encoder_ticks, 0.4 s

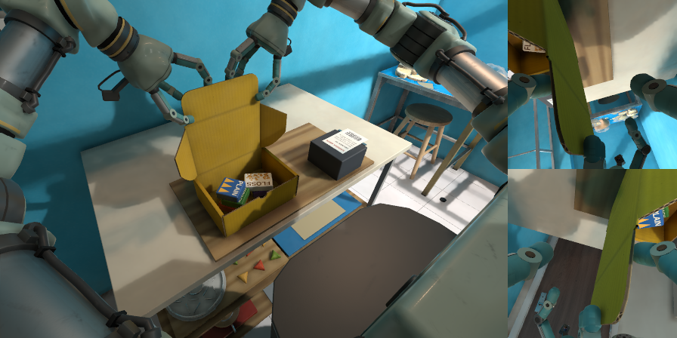R joints 100 31 -73 79 -97 98 39, 576 -65 277, 9 59 -81, -96 25 8, 74, tips 0 -46 146, 39 23 146, -39 22 146. L joints 96 30 -66 80 -104 102 40, 575 65 277, 10 -59 -80, 96 27 -8, 72, tips 0 45 146, 38 -22 146, -38 -22 146. Torso joints 288. Base. Camera 110 213 503, 62 -40 -67, -56 -83 -3
3187,2399,1217,2945,941,3159,2491,74,0,-46,146,39,23,146,-39,22,146,3146,2390,1295,2955,863,3213,2499,72,0,45,146,38,-22,146,-38,-22,146,288,0,0,2048

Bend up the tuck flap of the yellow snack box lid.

3144,2473,1260,3167,861,3001,2499,76,0,-46,146,40,23,146,-41,23,147,3103,2453,1331,3168,793,3076,2491,76,0,47,146,39,-23,146,-40,-23,146,288,0,0,2048
